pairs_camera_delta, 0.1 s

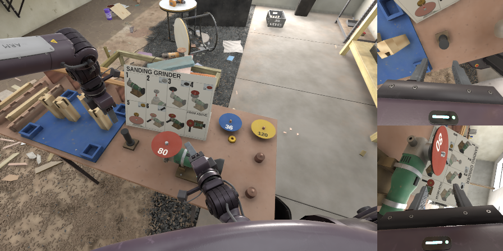R 8 93 594, -36 -48 80, -31 -75 -59, 55. L -302 -38 648, 0 60 80, 74 54 -40, 52. Base. Camera 723, 0 -60 -80

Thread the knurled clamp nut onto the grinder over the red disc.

R: position x=+41 y=-14 z=+15 rotation rx=-4.0 ry=+1.2 rz=-8.5 | L: position x=+0 y=+0 z=+0 | base forward=+0 left=+0 turn_left=+0.0
